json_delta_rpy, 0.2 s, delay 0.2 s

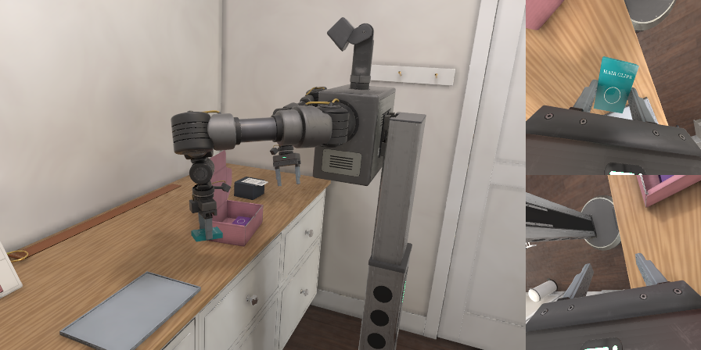R 360 -243 161, -25 26 -93, 97 0 -26, 76. L 435 308 129, -4 -5 -100, -76 65 0, 53. Base. Camera -240 1421 708, 38 -88 -28, -91 -41 4

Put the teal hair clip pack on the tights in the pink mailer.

{"left": {"position": {"x": 4.7, "y": -42.3, "z": 0.2}, "rotation": {"roll": 0.2, "pitch": -0.1, "yaw": 6.2}, "grip": 0.39}}
